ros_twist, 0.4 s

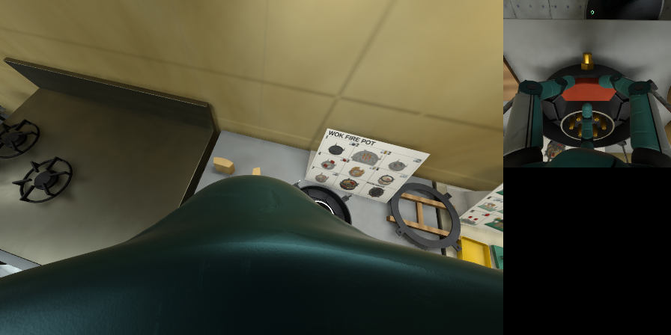R 84 -274 86, 3 -2 -100, 72 69 1, 51, tips 0 -31 150, 26 15 151, -36 21 152. Base. Camera 90 -1 912, 41 -1 -91, -2 -100 0

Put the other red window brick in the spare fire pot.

twist: {linear: {x: 0.030, y: -0.046, z: 0.146}, angular: {x: -0.01, y: 0.02, z: 0.14}}
gripper: {position: 0.071}
thumb: {thumb_x: 0.000, thumb_y: -0.020, thumb_z: 0.002}
index: {index_x: 0.015, index_y: 0.008, index_z: 0.002}
middle: {middle_x: -0.005, middle_y: 0.002, middle_z: 0.000}
cmd_vel: {linear: {x: 0.000, y: 0.000}, angular: {z: 0.000}}
